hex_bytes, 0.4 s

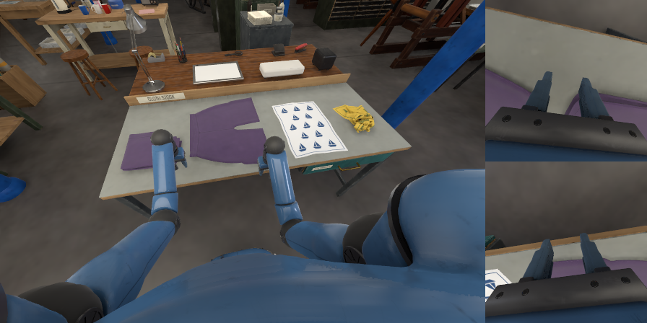R 117 691 422, -2 99 10, -98 0 -20, 45. L -320 691 459, -2 99 10, -98 0 -20, 45. Base. Head -11 55. Camera 1586, 0 82 57, 100 0 0

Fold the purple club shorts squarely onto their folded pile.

80080080080080080085D800800800800800800858AF466D7F6800800
